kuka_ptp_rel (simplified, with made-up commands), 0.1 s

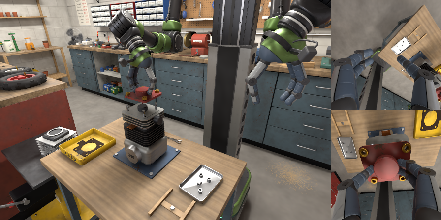R joints -7 15 98 41 -102 110, 543 -91 308, 0 0 -100, -1 -100 0, 49, tips 0 -33 145, 12 33 147, -12 33 146. L joints 22 16 107 40 -106 121, 540 335 366, 0 0 -100, 59 -81 0, 53, tips 0 35 146, 12 -36 146, -12 -36 147. Torso joints 810. Base. Camera 1027 395 549, -70 -56 -44, -61 79 -4

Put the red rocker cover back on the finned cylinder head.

R: PTP_REL {A1 0.01, A2 -0.16, A3 -0.80, A4 -0.11, A5 0.72, A6 -0.63}
R: GRIP(33.9)
